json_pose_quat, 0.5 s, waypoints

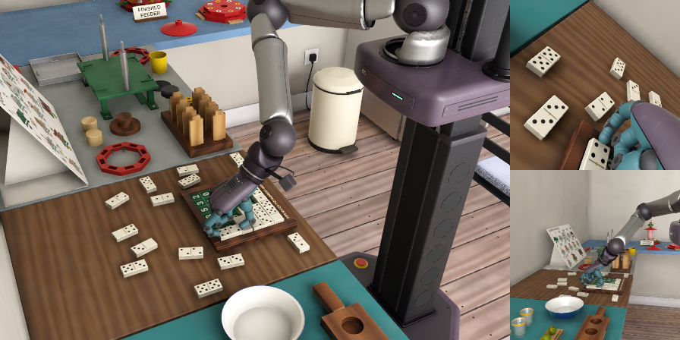R 514 38 20, 0 0 -100, 100 -1 0, 29, tips 16 17 107, 16 77 108, 6 45 63, -10 42 56, -22 42 51. Base. Camera 910 896 869, -38 -72 -58, -89 45 3
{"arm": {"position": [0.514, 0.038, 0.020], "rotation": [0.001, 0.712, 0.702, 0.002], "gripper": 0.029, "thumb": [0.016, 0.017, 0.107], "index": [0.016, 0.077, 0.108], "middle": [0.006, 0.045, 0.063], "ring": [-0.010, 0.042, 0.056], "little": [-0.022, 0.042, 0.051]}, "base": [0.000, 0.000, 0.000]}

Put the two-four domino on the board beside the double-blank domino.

{"arm": {"position": [0.513, 0.040, 0.021], "gripper": 0.034, "thumb": [0.015, 0.013, 0.109], "index": [0.015, 0.080, 0.110]}}
